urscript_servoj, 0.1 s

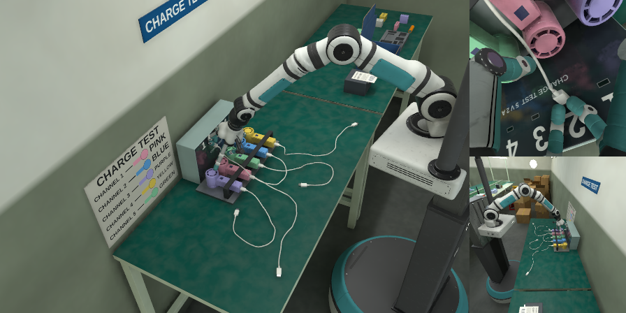R joints -30 53 80 -25 22 40, 715 341 132, 46 9 -88, 87 18 47, 59, tips 0 -34 147, 112 -36 130, 11 38 147, -10 38 146, -113 -37 129. Torso joints 759. Base. Camera -249 1256 1218, 53 -54 -65, -75 -65 -7
servoj([-0.5317, 0.9279, 1.4047, -0.4372, 0.3793, 0.7064])
rq_move(159)
set_thumb([0.000, -0.034, 0.147])
set_index([0.112, -0.036, 0.130])
set_middle([0.011, 0.038, 0.147])
set_ring([-0.010, 0.038, 0.146])
set_little([-0.113, -0.037, 0.129])
set_torso([0.759])
set_base([0.000, 0.000, 0.0000])

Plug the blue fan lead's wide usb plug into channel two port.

servoj([-0.5166, 0.9664, 1.3042, -0.1942, 0.5538, 0.4689])
rq_move(182)
set_thumb([0.000, -0.029, 0.145])
set_middle([0.017, 0.024, 0.146])
set_ring([-0.017, 0.023, 0.145])
set_little([-0.111, -0.036, 0.131])
set_base([0.000, 0.000, 0.0001])
